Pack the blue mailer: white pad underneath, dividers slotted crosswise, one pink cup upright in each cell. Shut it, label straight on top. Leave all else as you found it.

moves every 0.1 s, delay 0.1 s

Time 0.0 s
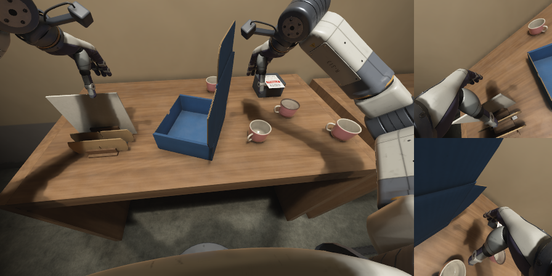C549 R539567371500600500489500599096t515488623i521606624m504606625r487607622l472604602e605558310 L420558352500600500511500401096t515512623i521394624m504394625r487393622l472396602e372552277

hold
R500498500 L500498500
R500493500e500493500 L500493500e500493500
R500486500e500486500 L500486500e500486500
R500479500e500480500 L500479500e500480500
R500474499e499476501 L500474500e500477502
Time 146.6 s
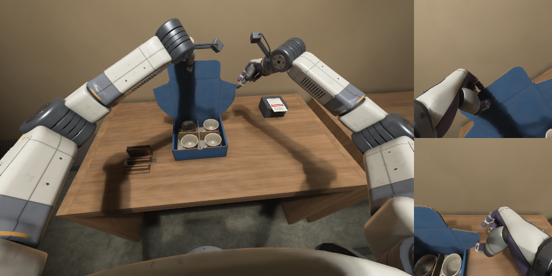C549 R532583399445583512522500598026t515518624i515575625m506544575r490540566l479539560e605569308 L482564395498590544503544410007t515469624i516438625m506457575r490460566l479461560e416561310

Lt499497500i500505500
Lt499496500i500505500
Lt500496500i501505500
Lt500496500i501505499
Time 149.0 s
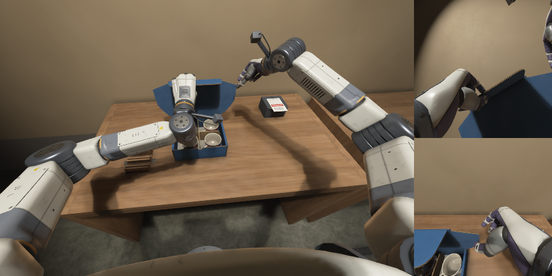C549 R532583399445583512522500598026t515518624i515575625m506544575r490540566l479539560e605569308 L483577380497538592501592462000t515460623i517447626m506455563r490458556l478459551e406587298

L500510502
L500508502
L500506503499500500500t503482492i504523489
L500506503
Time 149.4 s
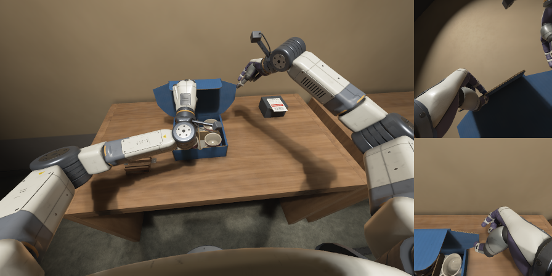C549 R532583399445583512522500598026t515518624i515575625m506544575r490540566l479539560e605569308 L483579380497533594501594467000t515460623i517447626m506455563r489457556l478458551e406589298

hold
R500502501 Lt502486495i503518493
R498505500500501500500 L500505502t501495499i501506498
R494510499500501501500 Lt500501500i500499500
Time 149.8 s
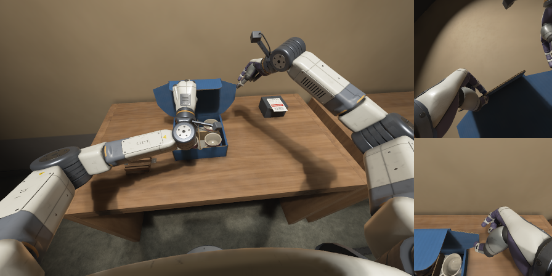C549 R532583399445583512522500598026t515518624i515575625m506544575r490540566l479539560e605569308 L483579380497533595501595467000t515461624i516447626m506455563r489457556l478458551e406589298

R490515500500501501500e498504500 Lt500503500i500497500
R489519502 L500504502t500505500i500496500
R489517503 L499503501t500517501i499483499m500502503r500502504l501502503
R491515503 L499502500t500519500i499478497m500501504r500501503l500501503
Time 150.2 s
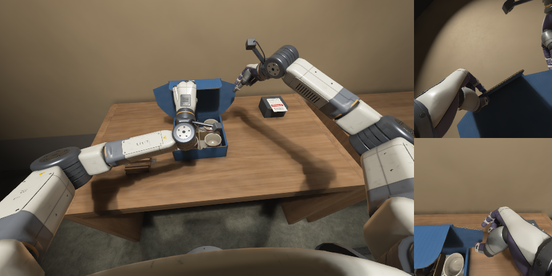C549 R528590399445582513523500597026t515518624i515575625m506544575r490540566l479539560e603572309 L483580380498533594501594467003t515465624i516439627m506455563r490457556l478458551e406589297

R495508502 L499500495t500514500i500480496m500501508r500502506l500501504
R498503501 L499497488499499500500t500507500i500489497r500501504
L494494478497499500500m500500503r500500504l501502504
L486493474493499499500i500501500m500500504r500500502e483496493
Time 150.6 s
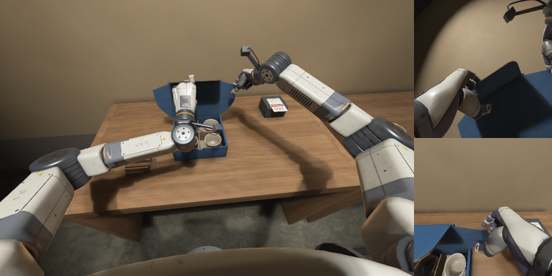C549 R526593399445582513523500597026t515518624i515575625m506544575r490540566l479539560e602573309 L483579376497535594501594465032t515482624i515415623m506457571r490459562l478460556e404589296

L467499485486498496500i500503501m500500503r500500502l501501503e472490488
L451507498479497493500i500505502r500500502e464486482
L440512506475496490500i500506502r500500502e460484477
L439514507474495487500i500508501r500501501e461483476
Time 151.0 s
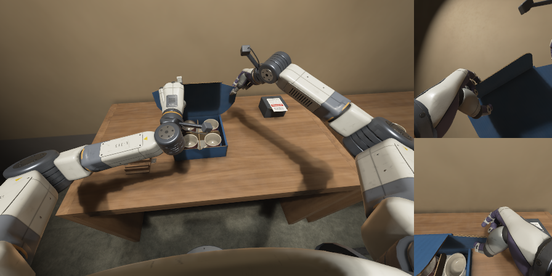C549 R526592399445582513523500597026t515518624i515575625m506544575r490540566l479539560e602573309 L468580371497554584509584446032t515483624i515416624m506457574r490459565l479461559e391585289

L438514508474494485500i500508501e464482475
L439514508475494483500e467483473
R500500500 L441513509477494481500i500501500e473484475
L447511512478494478500e479485480
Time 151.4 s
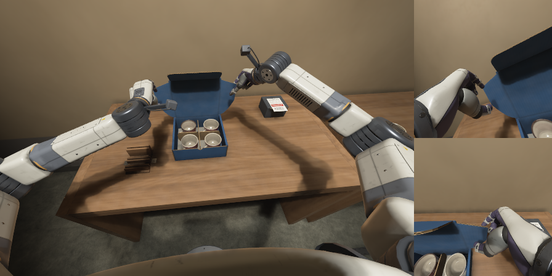C549 R526592399445582513523500597027t515518624i515575625m506544575r490540566l479539560e602573309 L443587373507580560530556422028t515483624i515424626m506457574r490460566l479461559e377578278

L467503519479497476500e491485495
L489495527480500474500
L511491532482503475500
L523491532485504478500
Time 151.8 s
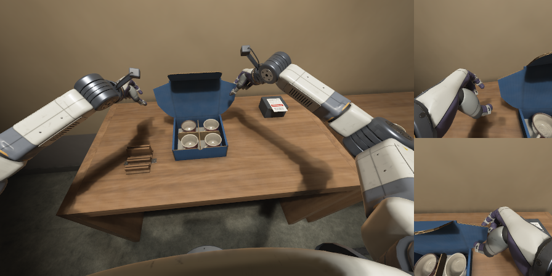C549 R526592399445583513523500597027t515518624i515575625m506544575r490540566l479539560e602573309 L433588381534587536545519413028t515483624i515424625m506457574r490460566l479461559e378573281

L525500524491504485500
L520512514496502493500
L514518508
L510515505
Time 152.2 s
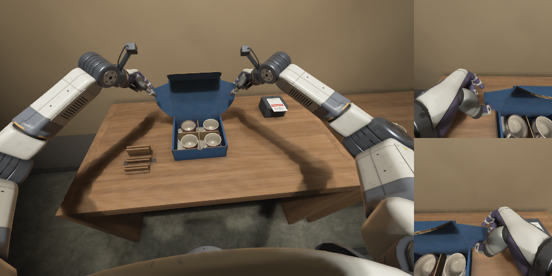C549 R526592399445582513523500597027t515518624i515575625m506544575r490540566l479539560e602573309 L443589389551582524543500410028t515483624i515424625m506457574r490460566l479461559e385574288

L506509503
L502504501
hold
hold
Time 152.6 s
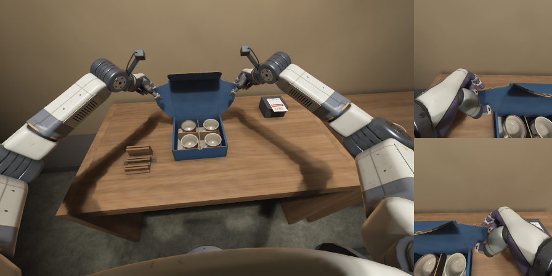C549 R526592399445582513523500597027t515518624i515575625m506544575r490540566l479539560e602573309 L445592391551582525543500410028t515483624i515424625m506457574r490460566l479461559e386576289

hold
Rt500505500i500495500 Lt500495500i500504500
hold
Rt500505500i500495500 Lt500495500i500504500
Rt500504500i500495500 Lt500496500i500504500
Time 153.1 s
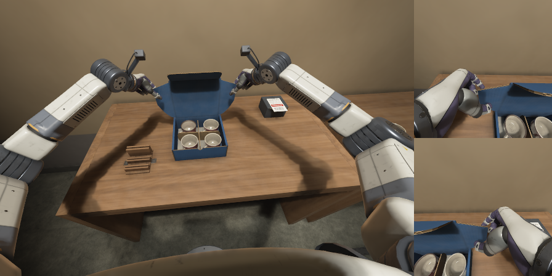C549 R526592399445582513523500597020t515522624i515571625m506544575r490540566l479539560e602573309 L445592391551582525543501410022t515479624i515427625m506457574r490460566l479461559e386576289

Rt500503500i500495500 Lt500496500i500504500
Rt500504500i500495500 Lt500496500i500504500
Rt500504500i500495500 Lt500495500i500504500
Rt500504500i500495500 Lt500495500i500504500
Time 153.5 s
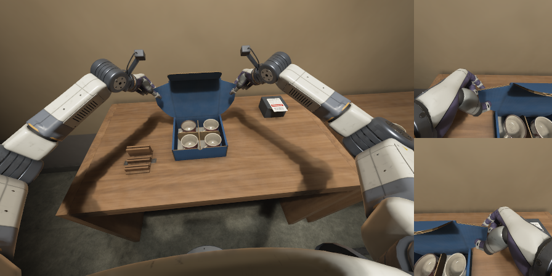C549 R526592399445582513523500597013t515526624i515565625m506544575r490540566l479539560e602573309 L445592391551582525543501410015t515474625i515432625m506457574r490460566l479461559e386576289

Rt500504500i500495500 Lt500495500i500504500
Rt500504500i501495500 Lt500496500i500504500
Rt500504500i501495500 Lt500495500i500504500
Rt500504500i501495500 Lt500495500i500504500
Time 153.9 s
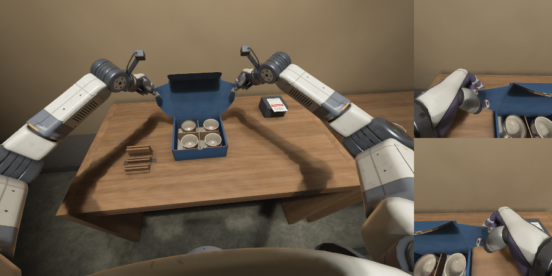C549 R526592399445582513523500597005t515531624i516559626m506544575r490540566l479539560e602573309 L445592391551582525543501410007t515468625i516437625m506457574r490460566l479461559e386576289

Rt499504500i500495500 Lt500495500i500504500
Rt499504500i500494500 Lt500495500i500505500
Rt500504500 Lt500495500i501505500
Rt500505500i500498499 Lt500500499i501505500
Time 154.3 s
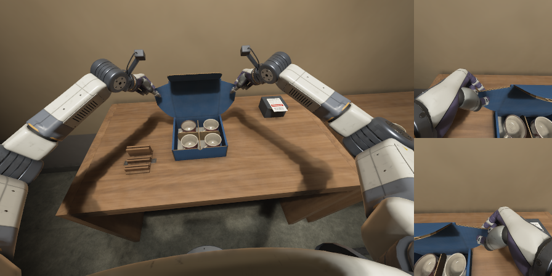C549 R526592399445582513523500597000t515536624i516554626m506544575r490540566l479539560e602573309 L445592391551582525543501410000t515462625i516442626m506457574r490460566l479461559e386576289

Rt500505500 Li501505500
Rt501503499i501495499m500500499l500500499 Lt500501500i500505500
Rt501507497i502488496m500500497r500500498l500500498 Lt500496499i500503498
Rt501511495i503483493r500500497l501500497 Lt501490497i501507496m500500498r500499498l500499499
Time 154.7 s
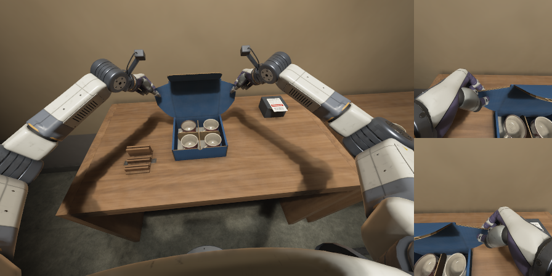C549 R526592399445582513523500597000t515538625i516553626m506544574r490540566l478539559e602573309 L445592391551582525543501410000t515463624i516447626m506457574r490460566l479461559e386576289

Rt502513495i503484494m500500497r500500497 Lt501485495i502511495m500500497r500500497l501500497
Rt502514495i503486495m500500497r500500497l501501497 Lt502485495i502512495m500500497r500500497l501500497
R500500499500501500500m500500497r500500497 L500500498500498499500m500500497r500500497l501499497
R500500497501503501500i499486494m500500497r500500497l500500498 L500500496500497498500t502488496m500500497r500500497l501499498
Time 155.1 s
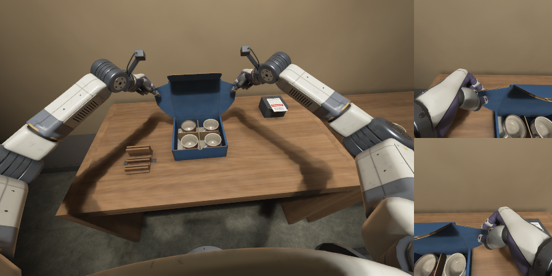C549 R526592399445582513523500597000t515538624i521550626m506544570r490540562l479540556e602573309 L445592391551582525543500410000t515460624i517447625m506457571r490460563l479461556e386576289

R499500492501507503500m500500497r500500497l500500498 L501500493501493497500m500500497r500500497l500500498
R499501487502511506500 L503501488503489495500m500500497r500499497l500500498
R498501483503515508500t504514495m500500497r500501497l500501498 L506501483504485494500
R494501479504518509500 L510502481506482492500m500500497r500499497l500499498e498513492
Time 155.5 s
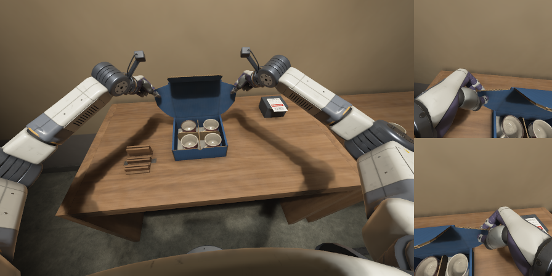C549 R526593396443579521534500594000t514539624i519550626m506544567r490540559l479540553e605576306 L445593387552579533553500415000t514460624i517447625m507456567r490459559l479460553e384579286

R489501479505519510500t505513496m500500497l500501498 L515502481507481492500
R485501479506519510500t507511496m500501498r500501499 L519502482507480492500t506489496m500500497r500499498
R480501480507520510500e486518503 L524501484508480492500t508492497i502512495m500499498l500499499
R476501482507520509500t510507498r499501499l500501499 L528501487509481492500
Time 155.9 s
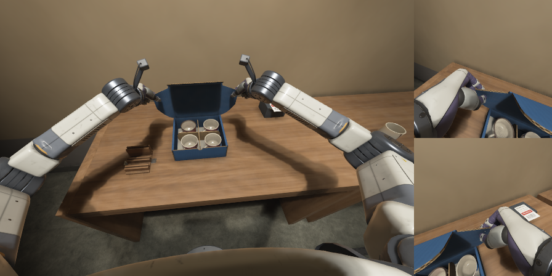C549 R524593389442570543559500581000t511544622i519554626m506545563r490541557l478541551e603583304 L449593381547570554575501434000t511455622i516444626m507456564r490458557l478459552e387586285

R473501486506518507500t503507498r499501499 L530501491507482494500t504493498i503516494m500499499r500499499
R475501491503517503500 L526501496504483497500t500492497
R479501494501514501500t499511496 L521501499501486499500
R484501496500510500500 L516501500500490500500t499490496
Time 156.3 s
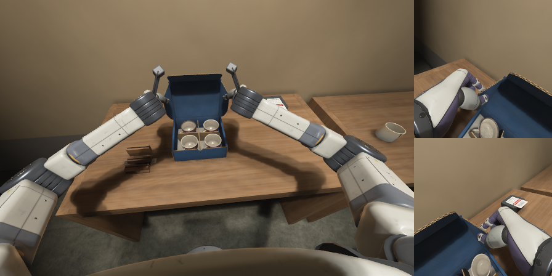C549 R516593385451562561578500563000t516540624i519555627m506545563r490542556l478542551e591589309 L458592379535562571589500455000t515458623i516443626m507455563r490457556l478458551e399592292

R490501498500505500500 L510501500500495500500t498489496
R493501499
hold
Rt497512495r500501500 L504501501
